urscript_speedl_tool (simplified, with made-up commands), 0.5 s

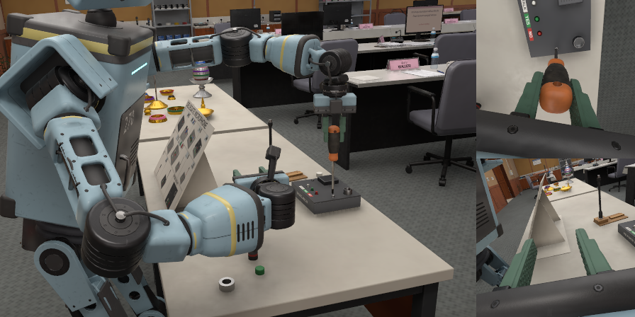R 11 387 1009, -23 5 97, 97 0 23, 50. L 253 386 1266, 0 100 -2, 100 0 -7, 32. Base. Camera 608, -1 33 94, 100 4 0

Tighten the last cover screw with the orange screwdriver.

right: speedl(in_tool([0.000, 0.000, 0.000, 0.00, 0.00, 0.00]), a=5)
right: rq_move(138)
left: speedl(in_tool([-0.002, -0.003, 0.001, -0.04, -0.01, -2.15]), a=5)
left: rq_move(253)
set_base([0.000, 0.000, 0.000])
